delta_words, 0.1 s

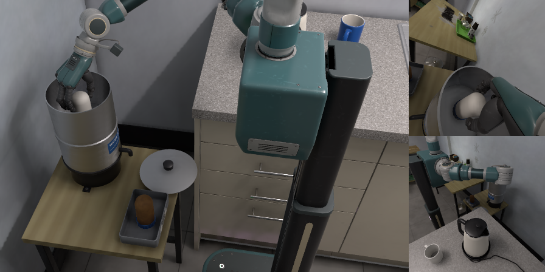R -335 896 985, -1 100 1, -63 0 -78, 55, tips 15 12 124, 23 82 126, 6 82 125, -10 40 66, -21 39 60. Base. Camera 1189, 1 72 69, 100 -2 0

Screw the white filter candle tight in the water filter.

R right 1 down 1 ccw 23 close 1t500500500i500500500m500500500r500500499l500500500 B500500500
